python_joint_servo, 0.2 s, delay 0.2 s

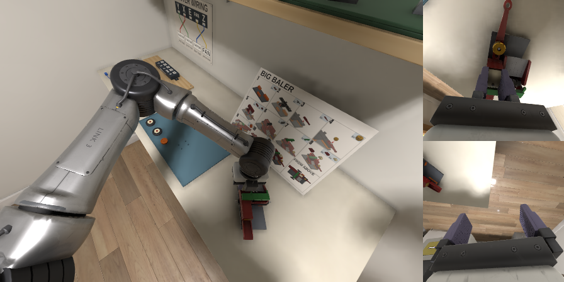R joints 143 72 -114 133 120 -99 60, 317 -317 318, 0 0 -100, 0 -100 0, 94. L joints 100 24 -112 111 93 -70 118, 448 57 85, -1 0 -100, 55 -83 0, 21. Torso joints 418. Base. Head 34 54. Camera 221 41 598, 49 33 -81, 55 -83 0
right.servo_j([2.501, 1.253, -1.987, 2.325, 2.095, -1.731, 1.055])
right.gripper.move(0.094)
left.servo_j([1.747, 0.419, -1.951, 1.934, 1.630, -1.226, 2.058])
left.gripper.move(0.021)
torso.move(0.418)
base.move(0.000, 0.000, 0.000)
head.move(0.587, 0.941)

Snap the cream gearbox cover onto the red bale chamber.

right.servo_j([2.500, 1.254, -1.987, 2.326, 2.094, -1.731, 1.055])
left.servo_j([1.740, 0.417, -1.955, 1.932, 1.622, -1.222, 2.059])
left.gripper.move(0.036)
